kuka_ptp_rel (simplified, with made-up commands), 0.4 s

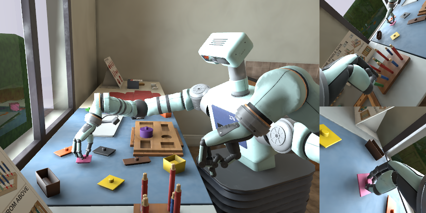R joints 79 47 -37 86 85 -89 43, 679 -135 835, 0 -1 -100, 87 49 0, 10, tips 12 28 104, 20 51 105, 5 50 104. L joints 25 97 28 112 135 -96 34, 476 354 1001, 0 0 -100, -87 49 0, 0, tips 18 -37 68, 14 -41 105, 5 -37 63. Torso joints 104. Base. Camera 753 699 1247, -39 -88 -26, -92 39 5

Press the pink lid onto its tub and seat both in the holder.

R: PTP_REL {A1 -7.32, A2 11.01, A3 5.99, A4 8.43, A5 4.54, A6 -1.25, A7 1.86}
R: GRIP(7.5)
R: SET_thumb({thumb_x 0.0, thumb_y -1.3, thumb_z -0.1})
R: SET_index({index_x 0.6, index_y 1.5, index_z 1.2})
